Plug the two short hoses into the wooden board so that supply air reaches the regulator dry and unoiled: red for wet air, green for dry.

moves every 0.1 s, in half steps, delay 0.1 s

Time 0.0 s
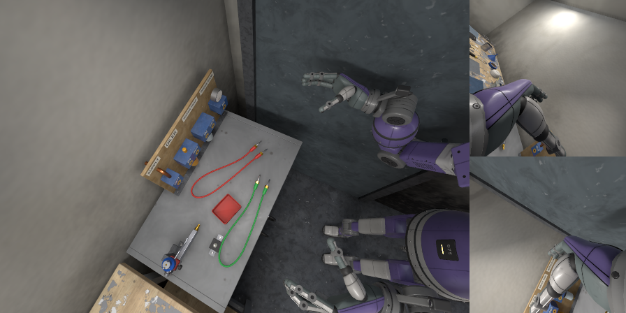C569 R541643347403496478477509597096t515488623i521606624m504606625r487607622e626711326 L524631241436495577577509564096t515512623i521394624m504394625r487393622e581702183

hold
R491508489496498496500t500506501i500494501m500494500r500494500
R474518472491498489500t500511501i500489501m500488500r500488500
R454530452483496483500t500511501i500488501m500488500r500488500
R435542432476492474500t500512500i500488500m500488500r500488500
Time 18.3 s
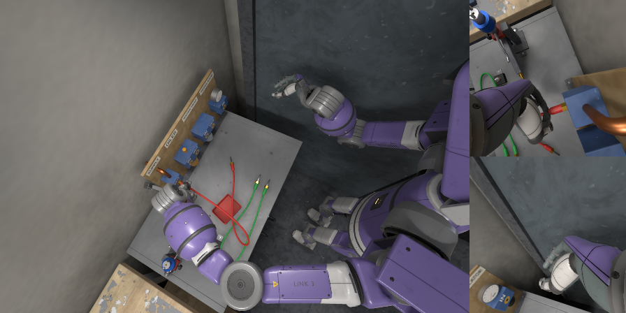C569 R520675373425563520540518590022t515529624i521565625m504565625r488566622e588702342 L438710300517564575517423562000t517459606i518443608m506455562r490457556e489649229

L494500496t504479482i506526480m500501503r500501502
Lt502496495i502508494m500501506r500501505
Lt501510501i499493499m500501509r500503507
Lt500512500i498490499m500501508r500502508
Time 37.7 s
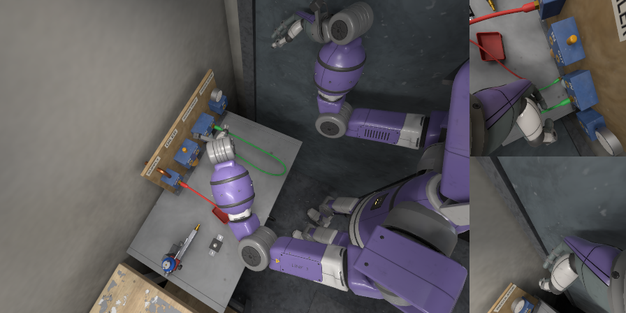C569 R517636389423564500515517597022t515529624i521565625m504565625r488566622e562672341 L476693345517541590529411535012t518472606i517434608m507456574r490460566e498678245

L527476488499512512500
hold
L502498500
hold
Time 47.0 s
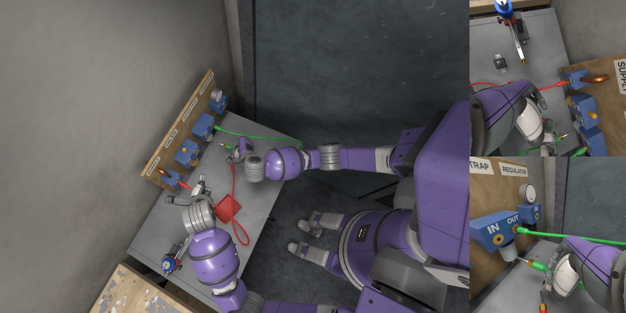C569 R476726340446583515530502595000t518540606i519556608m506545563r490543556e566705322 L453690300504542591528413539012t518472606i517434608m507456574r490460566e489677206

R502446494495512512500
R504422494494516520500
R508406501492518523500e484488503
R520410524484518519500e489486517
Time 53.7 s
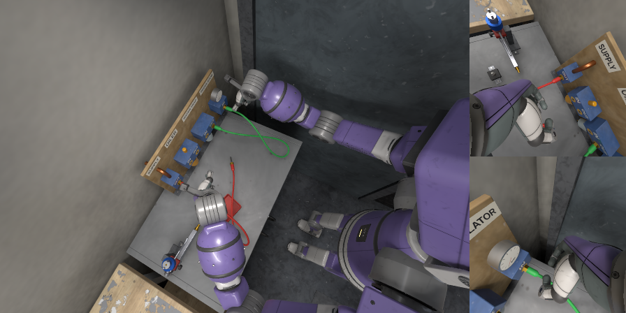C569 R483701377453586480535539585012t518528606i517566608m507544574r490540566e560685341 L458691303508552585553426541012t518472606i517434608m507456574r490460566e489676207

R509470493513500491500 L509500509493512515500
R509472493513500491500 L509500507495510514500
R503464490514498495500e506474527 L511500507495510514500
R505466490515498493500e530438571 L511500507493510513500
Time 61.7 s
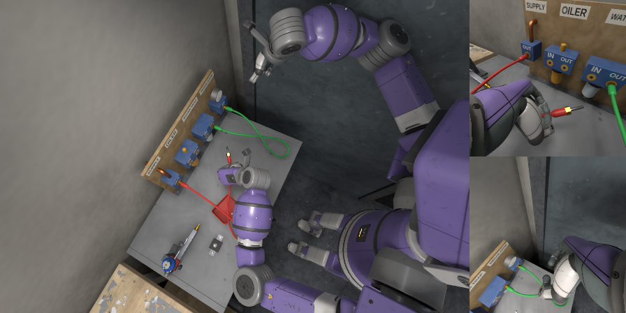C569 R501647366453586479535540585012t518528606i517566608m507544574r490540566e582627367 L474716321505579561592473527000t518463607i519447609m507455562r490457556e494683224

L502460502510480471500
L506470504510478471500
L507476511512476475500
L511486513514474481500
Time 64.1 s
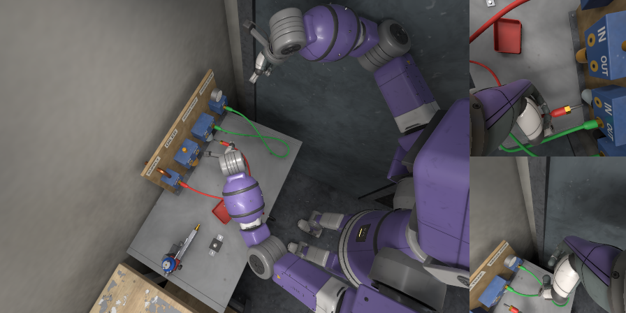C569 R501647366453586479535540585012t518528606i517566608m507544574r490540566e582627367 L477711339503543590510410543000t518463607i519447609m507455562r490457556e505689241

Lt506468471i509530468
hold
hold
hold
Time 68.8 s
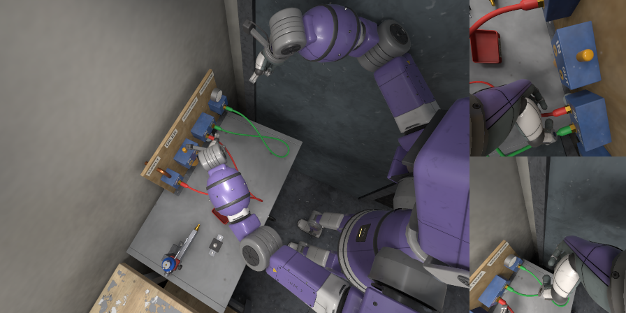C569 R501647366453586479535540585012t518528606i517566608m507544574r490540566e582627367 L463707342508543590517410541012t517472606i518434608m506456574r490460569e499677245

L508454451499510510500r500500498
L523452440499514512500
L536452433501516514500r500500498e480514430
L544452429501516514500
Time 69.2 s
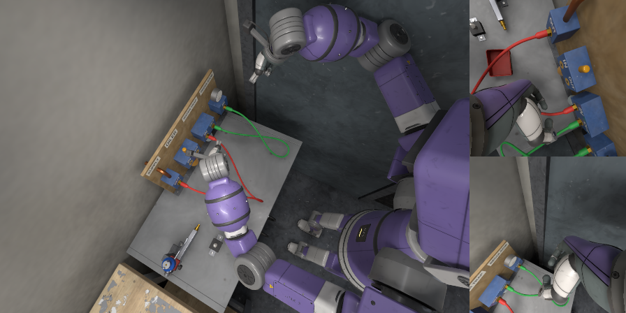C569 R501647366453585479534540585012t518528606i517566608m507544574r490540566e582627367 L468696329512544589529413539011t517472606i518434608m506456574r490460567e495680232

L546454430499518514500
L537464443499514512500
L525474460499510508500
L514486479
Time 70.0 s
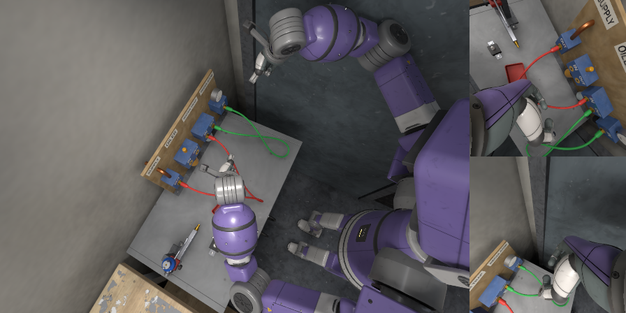C569 R501647366453586479535540585012t518528606i517566608m507544574r490540566e582627367 L476688316518546587541416536011t517472606i518434608m506456574r490460566e492682220

hold
hold
hold
hold
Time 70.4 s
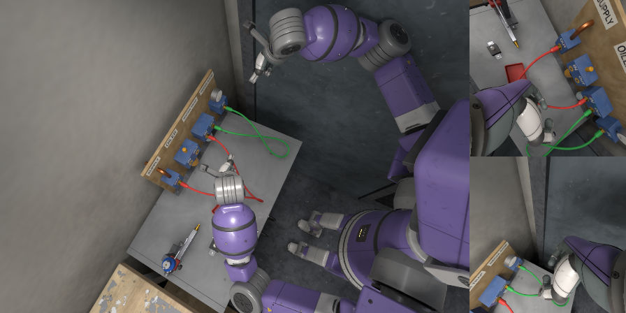C569 R501647366453586479535540585012t518528606i517566608m507544574r490540566e582627367 L476688316518546587541416536011t517472606i518434608m506456574r490460566e492682220

hold
hold
hold
hold
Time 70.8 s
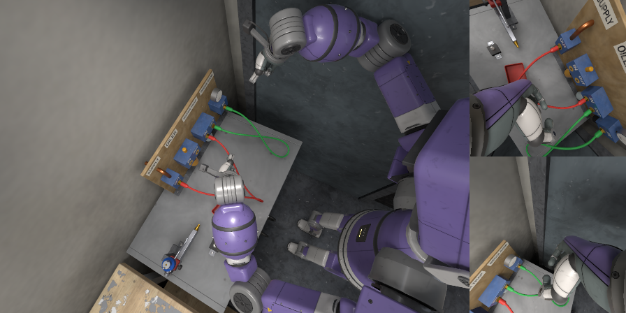C569 R501647366453586479535540585012t518528606i517566608m507544574r490540566e582627367 L476688316518546587541416536011t517472606i518434608m506456574r490460566e492682220

done
